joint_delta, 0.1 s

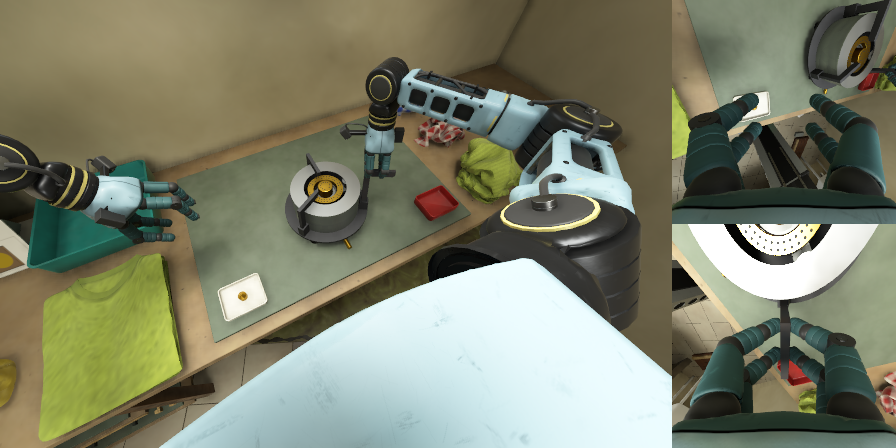R joints 46 72 -50 102 83 -94 61, 425 -373 185, -11 6 -99, 81 -58 -13, 3, tips 19 -8 130, 19 11 131, -19 10 130, -19 -9 130. L joints 88 43 -89 96 -72 70 -48, 488 75 266, -5 -47 -88, -10 -88 47, 52, tips 19 34 131, 19 -34 131, -19 -34 131, -19 34 131. Torso joints 781. Base. Head -34 59. Camera 110 -39 665, 43 -29 -86, -56 -83 0

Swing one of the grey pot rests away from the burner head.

R487517497536484526522497t500527483i500460468m500461469r500538470 L500500500500500500500501t500500500i500500500m500500500r500500500 B500500500
